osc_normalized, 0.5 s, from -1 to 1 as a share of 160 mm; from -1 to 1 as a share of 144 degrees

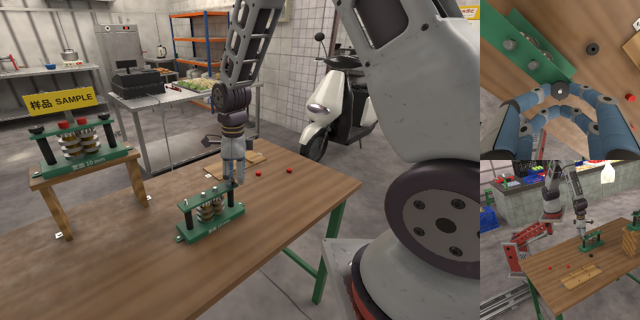R 549 -363 120, -1 0 -100, -5 -100 0, 22, tips 18 -19 146, 18 19 147, -18 5 142, -18 -5 142. Base. Camera 501 223 516, 5 -87 -49, -100 -5 -2

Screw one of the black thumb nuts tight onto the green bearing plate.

[0.051, 0.074, -0.001, -0.003, -0.001, -0.366, 0.90, 0.000, 0.000, 0.000, 0.000, 0.000, 0.000, 0.000, 0.000, 0.000, 0.000, 0.000, 0.000, 0.000, 0.000, 0.000]
